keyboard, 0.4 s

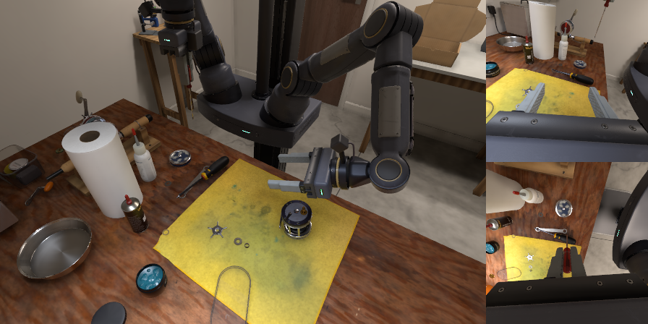R -141 309 631, -1 100 -3, 35 3 94, 11. L 83 444 438, -87 32 36, 36 -6 93, 75. Base. Camera 594, 0 69 73, 100 0 0

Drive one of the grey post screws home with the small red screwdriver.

R> d32 r1 w8 q27 j2 x11 L> d76 f14 s48 k2 q5 l6 z14
